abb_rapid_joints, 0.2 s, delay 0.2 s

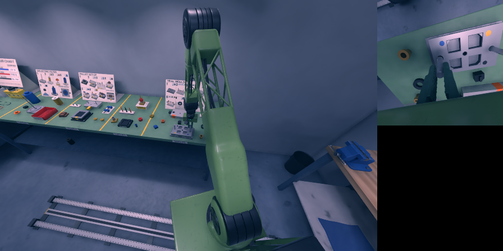R joints 1 45 123 0 11 21, 717 -7 84, 0 0 -100, 37 93 0, 15. Torso joints 816. Base. Camera 18 176 858, 68 -16 -72, -23 -97 0
MoveAbsJ [0.6,45.4,123.5,0.5,11.3,20.9], vmax, fine, tool0;
g_MoveTo 15.0;
Set_torso [815.6];
Set_base [0.0,0.0,0.0];

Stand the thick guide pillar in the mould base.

MoveAbsJ [0.6,46.1,123.5,0.5,10.5,20.9], vmax, fine, tool0;
g_MoveTo 0.0;
Set_base [0.1,0.0,0.0];
